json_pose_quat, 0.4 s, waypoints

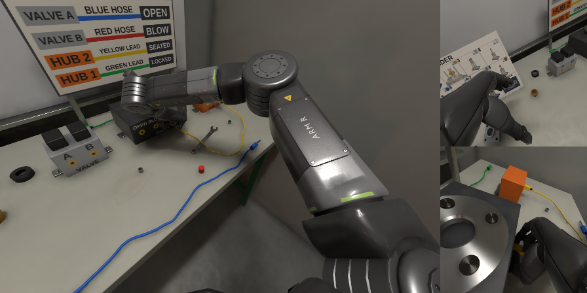R 660 -200 31, 31 3 -95, 11 -99 0, 3, tips 12 35 104, 18 62 109, 7 45 62, -10 43 56, -22 42 51. L 413 302 240, 5 -31 -95, -99 -17 0, 96, tips 15 12 123, 21 -106 124, 4 -106 125, -13 -107 122, -28 -104 102. Base. Head -33 36. Camera 156 -47 434, 56 -44 -70, -54 -84 10
{"right": {"position": [0.660, -0.200, 0.031], "rotation": [0.008, -0.985, -0.057, -0.160], "gripper": 0.003, "thumb": [0.012, 0.035, 0.104], "index": [0.018, 0.062, 0.109], "middle": [0.007, 0.045, 0.062], "ring": [-0.010, 0.043, 0.056], "little": [-0.022, 0.042, 0.051]}, "left": {"position": [0.413, 0.302, 0.240], "rotation": [0.101, 0.754, -0.638, 0.119], "gripper": 0.096, "thumb": [0.015, 0.012, 0.123], "index": [0.021, -0.106, 0.124], "middle": [0.004, -0.106, 0.125], "ring": [-0.013, -0.107, 0.122], "little": [-0.028, -0.104, 0.102]}, "base": [0.000, 0.000, 0.000], "head": [-0.577, 0.627]}

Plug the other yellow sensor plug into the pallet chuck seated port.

{"right": {"position": [0.657, -0.200, 0.035], "rotation": [0.008, -0.986, -0.058, -0.159], "gripper": 0.015, "thumb": [0.013, 0.024, 0.106], "index": [0.017, 0.071, 0.107], "middle": [0.007, 0.044, 0.067], "ring": [-0.010, 0.042, 0.058], "little": [-0.022, 0.042, 0.053]}, "head": [-0.574, 0.627]}
